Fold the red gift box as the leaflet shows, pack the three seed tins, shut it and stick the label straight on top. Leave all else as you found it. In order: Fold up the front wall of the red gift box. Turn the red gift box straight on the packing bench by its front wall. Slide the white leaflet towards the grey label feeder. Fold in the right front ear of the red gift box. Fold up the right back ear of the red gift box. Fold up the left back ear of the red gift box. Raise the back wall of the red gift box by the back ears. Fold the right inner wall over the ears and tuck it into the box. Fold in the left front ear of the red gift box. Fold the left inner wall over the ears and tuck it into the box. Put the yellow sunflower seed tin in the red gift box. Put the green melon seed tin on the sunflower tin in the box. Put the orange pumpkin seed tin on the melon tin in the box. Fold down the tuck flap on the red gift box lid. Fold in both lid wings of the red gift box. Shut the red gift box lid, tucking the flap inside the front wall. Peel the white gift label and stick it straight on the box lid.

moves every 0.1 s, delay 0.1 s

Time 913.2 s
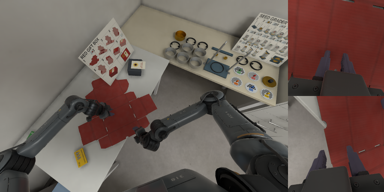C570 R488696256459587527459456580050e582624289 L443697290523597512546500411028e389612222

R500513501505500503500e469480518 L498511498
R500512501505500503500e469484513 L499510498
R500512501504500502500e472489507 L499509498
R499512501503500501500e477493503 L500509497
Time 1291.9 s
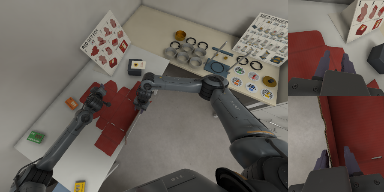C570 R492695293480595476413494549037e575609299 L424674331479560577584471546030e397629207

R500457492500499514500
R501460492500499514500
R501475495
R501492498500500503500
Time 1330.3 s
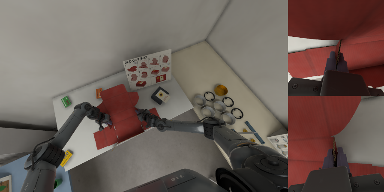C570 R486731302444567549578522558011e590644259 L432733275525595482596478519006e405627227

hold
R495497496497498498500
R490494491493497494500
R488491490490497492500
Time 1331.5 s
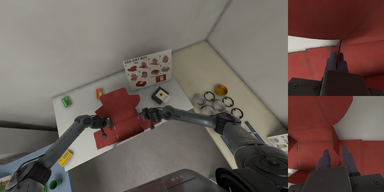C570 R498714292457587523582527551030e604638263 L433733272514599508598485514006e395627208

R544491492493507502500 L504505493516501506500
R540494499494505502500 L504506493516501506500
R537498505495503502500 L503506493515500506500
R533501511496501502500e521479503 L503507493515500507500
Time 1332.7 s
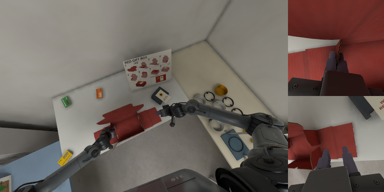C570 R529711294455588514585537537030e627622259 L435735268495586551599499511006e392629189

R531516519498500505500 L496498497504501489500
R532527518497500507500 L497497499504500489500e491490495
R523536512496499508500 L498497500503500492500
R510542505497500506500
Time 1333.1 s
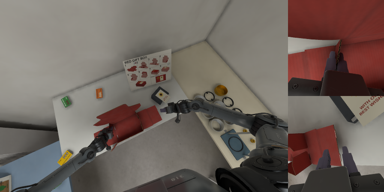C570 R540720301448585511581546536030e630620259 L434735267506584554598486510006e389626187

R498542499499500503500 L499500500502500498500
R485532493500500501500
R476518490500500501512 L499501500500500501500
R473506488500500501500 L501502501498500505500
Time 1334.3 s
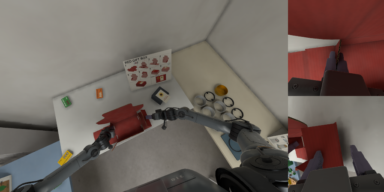C570 R513726289435576507573560532066e616634254 L435735268495586550599499511007e392628189

R470497486500501501500
R472500487
R475501489
R479502490500499499500e485507502
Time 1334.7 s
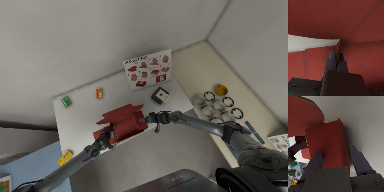C570 R498724282433574508572562532066e610640252 L435735268495586550599499511006e392628189

R482502492
R484502493500500499500
R485503492501501497500
R490505495504500492500
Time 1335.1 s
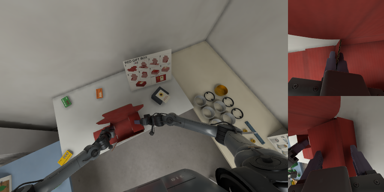C570 R489724279434575508573561532066e604643252 L435735268495586550599499511006e392628189

R496506497506500486500
R497507499507500484500
R498507499507500483497
R499509499507500483500
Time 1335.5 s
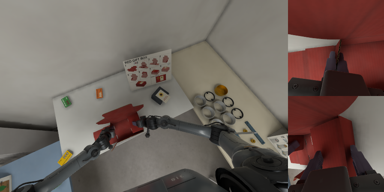C570 R487727278450585516583542537066e597645252 L435735268495586550599499512006e392628189

R500509499507500482494
R502510500507500482500
R503510500507500484485
R503510501506500487500 L503503498500501500500
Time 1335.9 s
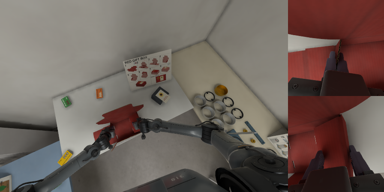C570 R488730278474593526591514540055e588648253 L435735268495586550599499512006e392628189

R501510500504500490490
R504511501502500494489 L503503498501501501500
R503512500501499498490 L504504497502502501500
R506513500e498498505 L504504497502502501500
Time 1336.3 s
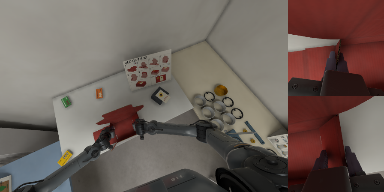C570 R489733279486594531592501540042e581648256 L434736268494586551599500512007e392629189

R507515500500500499490e500499504
R512517501 L504503498500501500500
R514517501500499498493 L504503498500501500500
R515512501
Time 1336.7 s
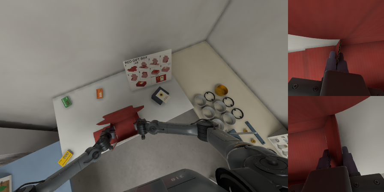C570 R491735279484594531591502540028e583647257 L435736267494584553599500511006e392629189

R513508500 L503503498
hold
R509506500500500497490
R508506500500500497490
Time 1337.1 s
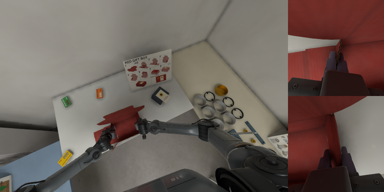C570 R493736280484594531591502541023e584647257 L436736267494584554599500510006e392629189

R506504499500500498490
R506504499500500498490
R505503499501500498492
R504503499501499498492
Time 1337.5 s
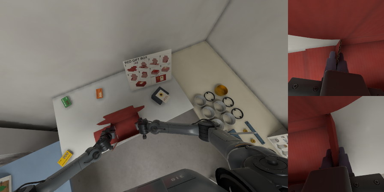C570 R493736280484594531592502540016e584647257 L436736267494584554599500510006e392629189

R504503499500499498492
hold
hold
R503502499
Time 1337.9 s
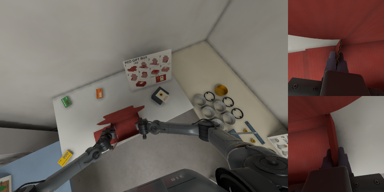C570 R493736280485594532592501540014e584647257 L436736267494584554599500510006e392629189

R502502500
R502501500500500499500
R501500500500500500500
hold
R500499500
R500499500500500501494
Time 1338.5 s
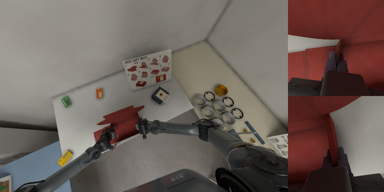C570 R494736280485594532592501540013e584647257 L436736267494584554599500510006e392629189

R500500500500500501494
R500500500500500500494
hold
hold
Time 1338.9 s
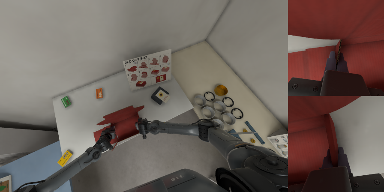C570 R493736280485594532592501540013e584647257 L436736267494584554599500510006e392629189

hold
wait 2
R500506499500500501507
R501511498501499501500
R502516498502499501500
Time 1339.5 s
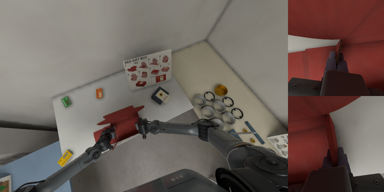C570 R493736280486594532592500540013e583647257 L436736267494584553599500511006e392629189

R502519498502499500507
R503518497
R502517497500499500500
R502516497500499500500
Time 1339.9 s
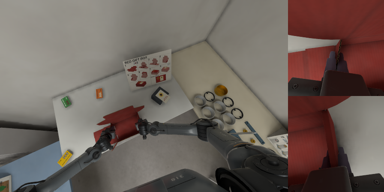C570 R494740280485593534592500540014e582647258 L436736267494584553599500510006e392629189

R502517497
R502516498
hold
hold
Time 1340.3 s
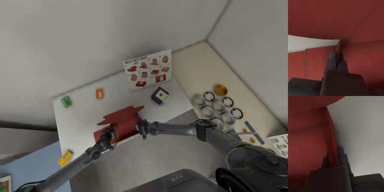C570 R494741280486593533592500540014e581647257 L436736267494584554599500511006e392629189

hold
hold
hold
hold
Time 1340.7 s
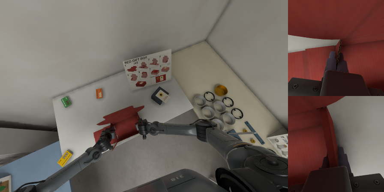C570 R494741280486593533592500540013e581647257 L436736267494584554599500511006e392629189

hold
R502514498502499501509
R502515498
hold
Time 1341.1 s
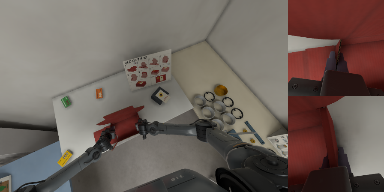C570 R494741280486593533592500540013e581647257 L436736267494584554599500511006e392629189

hold
hold
R502515499
hold
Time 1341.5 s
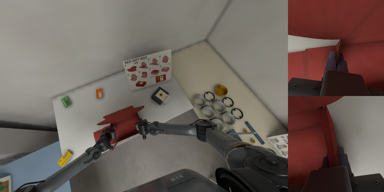C570 R494741280485593533592500540014e581648257 L436736267494584554599500511006e392629189

R502516499
hold
hold
hold
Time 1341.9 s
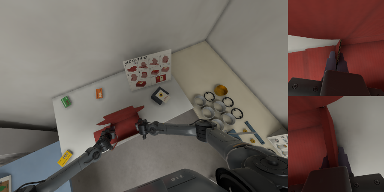C570 R493742280486593533592500540014e581648257 L436736267494584554599500511006e392629189

hold
hold
hold
R502516499502499501509
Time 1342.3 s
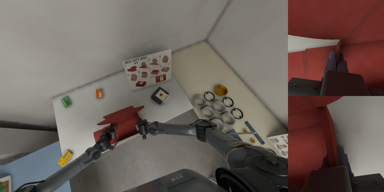C570 R493742280486593533592500540014e581648257 L436736267494584554599500511006e392629189

hold
hold
hold
R502516499
hold
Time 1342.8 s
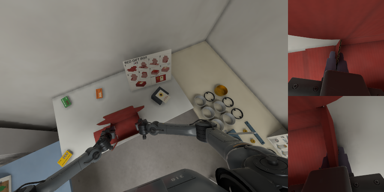C570 R493742280486594532592500540015e581648256 L436736267494584554599500511006e392629189

R502516499503499501500
hold
R502517499
hold
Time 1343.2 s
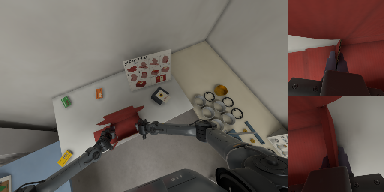C570 R493742280486594532592500540015e581648256 L436736267494584554599500511006e392629189

hold
hold
hold
hold
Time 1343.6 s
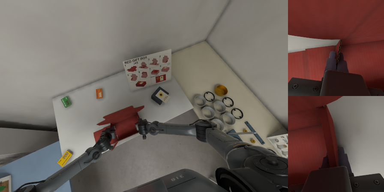C570 R493742280486594532592500540015e581648256 L436736267494584554599500511006e392629189

hold
hold
hold
hold
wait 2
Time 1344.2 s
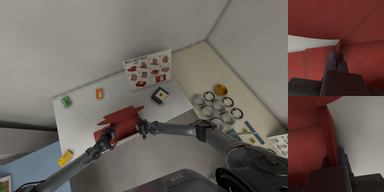C570 R493742280486594532592500540015e581648256 L436736267494584554599500511006e392629189

hold
hold
hold
hold
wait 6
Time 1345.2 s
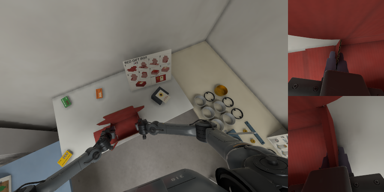C570 R493742280486594532592500540015e581648256 L436736267494584554599500511006e392629189

hold
hold
hold
hold
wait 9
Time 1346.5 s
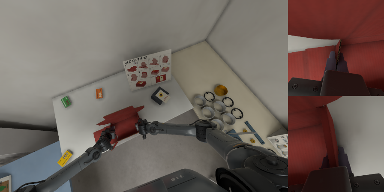C570 R493742280486594532592500540015e581648256 L436736267494584554599500511006e392629189

hold
hold
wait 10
R502512499504499501490
R502508499
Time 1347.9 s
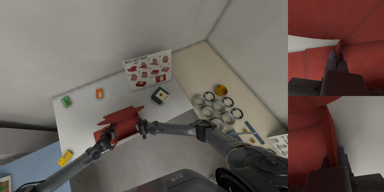C570 R493742280486594532592500540015e581648256 L436736267494584554599500511006e392629189

R502504499e501496507
R502501499 L500503498500500500524
R502500499503499501493
R501501499503499501493
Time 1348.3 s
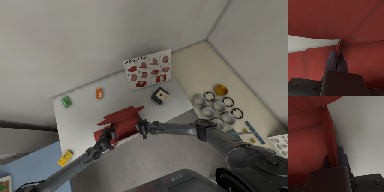C570 R494742280486594532592500540013e581647257 L436736267494584554599500510006e392629189

R501501500503499501493
hold
hold
L501500500499500500500
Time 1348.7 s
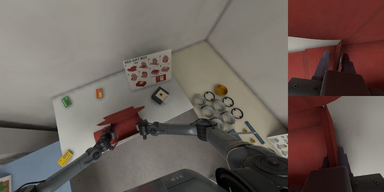C570 R494741280485593534592500540013e582647258 L435736267494584554599500510030e393629189

L506496501
L512491502498500499500
L515489502497500499500
L513487500497500499500
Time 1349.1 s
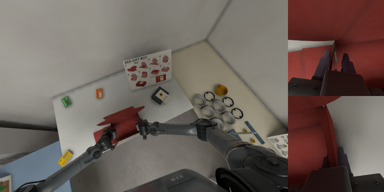C570 R494741279485593534592500540013e582647258 L439734267495586552599500510031e392629189

L509478490498499498500
R501502501 L504470477498498498492e483482486
L503475464495496496500e483480483
L506485458492493493485
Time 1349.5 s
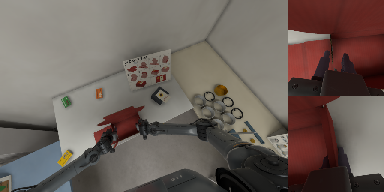C570 R494741280485593534591500540013e582647258 L442723261496588548599497513030e389625186

L509492454489491492500
L510494453489491491479
L510494453489490491500
L510496454489491492500
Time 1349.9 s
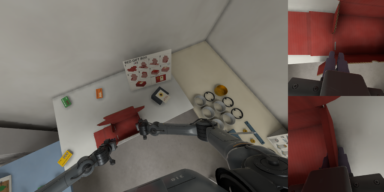C570 R494742280485593534591500540013e582647258 L447719241502594534596488527009e384619177

L509506463491493493500
L505518473493494494500e501502497
L499529487e505509503
L492534500499499499503
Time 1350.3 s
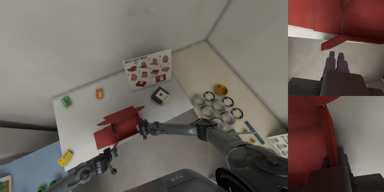C570 R494741280485593534591500540013e582647258 L450723227509597523591482539009e383617173

L479524512499500500503
L468509522500500500503
L470501533500500500503
L483500540500500500495
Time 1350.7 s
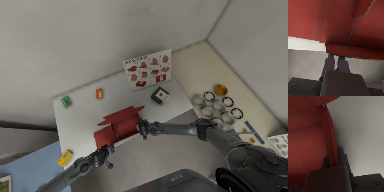C570 R494741280485593534592500540013e582647258 L439732233509597523590483539012e384619175

L502499545
L517499542
L531499533e518520527
L540500519e520520523
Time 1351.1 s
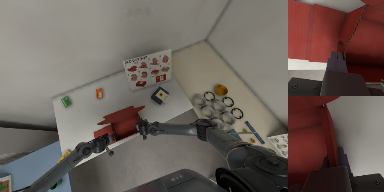C570 R494741280486593534592500539013e582647257 L442731251509597523590482539003e387624184

L545500502
L540498489
L511487495
L479476508
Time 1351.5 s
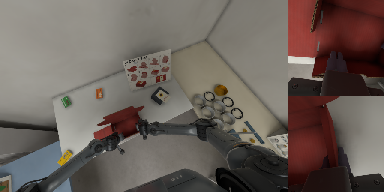C570 R494741280485593534591500540013e582647258 L459730251509597523590482539004e395631190

L459471508
R499502501501500501500 L456473498500500499507
R500502501501500502500 L454481491503500497500
R500501501500500503500 L453488489505499496513e473460474
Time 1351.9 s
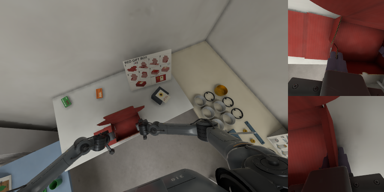C570 R494742280485593533591501541013e582647258 L442719253510597524590481539004e386622186

R500501501500500504500 L452492486506499495500
R500500501500500504500 L452493486507499494507
R500500501500500504500 L451494484507498494500
R500500501499500505500 L451494486507498494505
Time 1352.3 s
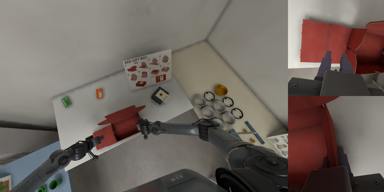C570 R494741280481593532591505541013e584647258 L421715246517593533588470538024e377605174

R500500501499500505500 L452497486507499494500
R500500500499500504500 L457499487507499495500
L474500492505499497500
L492501497
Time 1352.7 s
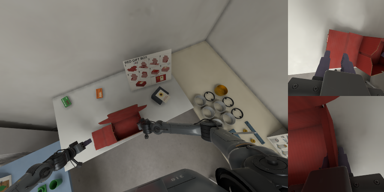C570 R494741280475592530591511540013e587646257 L401714240523587543584460536029e373592167

hold
hold
R501500501499500504500 L488515495501500496500
R501499501498500506500 L478531492503500492500
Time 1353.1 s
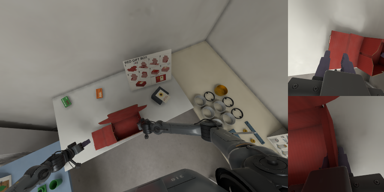C570 R494741280475592530591512540013e587646257 L400714240524586544584458536029e373592166

R501499501499500505500 L485541493503500493500
R500500500499500503500 L498543499502500496500
L511534505
R500500500500500500500 L521522509500500500511
